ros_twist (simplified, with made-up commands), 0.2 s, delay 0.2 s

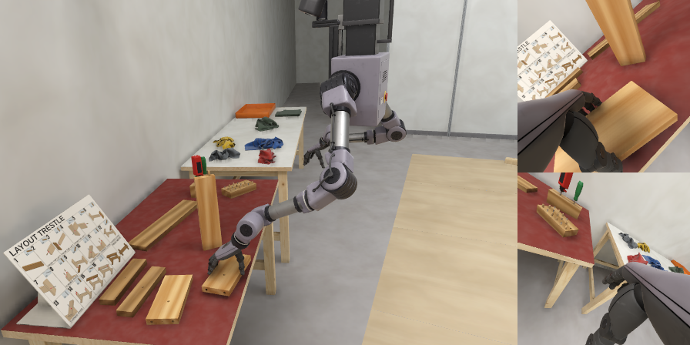R 310 -381 123, 0 -1 -100, 97 -26 0, 96, tips 15 -12 123, 26 105 124, 5 106 125, -16 106 122, -40 102 103. L 334 556 29, -5 -1 -100, -99 -9 6, 94, tips 15 -5 126, 27 -114 119, 5 -113 121, -17 -113 118, -40 -105 102. Base. Camera -263 1494 801, 42 -84 -34, -90 -42 -6

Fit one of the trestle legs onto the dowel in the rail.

right_twist: {linear: {x: 0.000, y: 0.000, z: 0.000}, angular: {x: 0.00, y: 0.00, z: 0.00}}
right_gripper: {position: 0.096}
right_thumb: {thumb_x: 0.000, thumb_y: 0.000, thumb_z: 0.000}
right_index: {index_x: 0.000, index_y: 0.000, index_z: 0.000}
right_middle: {middle_x: 0.000, middle_y: 0.000, middle_z: 0.000}
right_ring: {ring_x: 0.000, ring_y: 0.000, ring_z: 0.000}
right_little: {little_x: 0.000, little_y: 0.000, little_z: 0.000}
left_twist: {linear: {x: 0.093, y: -0.021, z: 0.199}, angular: {x: 0.00, y: 0.19, z: -0.44}}
left_gripper: {position: 0.079}
left_thumb: {thumb_x: 0.000, thumb_y: 0.000, thumb_z: 0.000}
left_index: {index_x: 0.000, index_y: 0.000, index_z: 0.000}
left_middle: {middle_x: 0.000, middle_y: 0.000, middle_z: 0.000}
left_ring: {ring_x: 0.000, ring_y: 0.000, ring_z: 0.000}
left_little: {little_x: 0.000, little_y: 0.000, little_z: 0.000}
cmd_vel: {linear: {x: 0.000, y: 0.000}, angular: {z: 0.00}}
